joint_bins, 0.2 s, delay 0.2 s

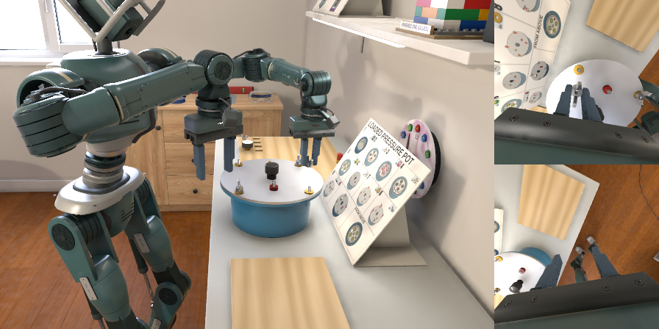R joints 103 46 -85 102 -77 102 88, 444 -202 294, 0 0 -100, -51 -86 0, 58. L joints 98 18 -97 63 -81 90 -12, 574 108 217, -1 0 -100, -83 -55 1, 19. Torso joints 465. Base. Camera 787 -902 635, -33 86 -39, 93 37 1

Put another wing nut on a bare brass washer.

128 129 128 128 128 128 127 134 127 126 127 126 127 127 128 0 128 128 128 128
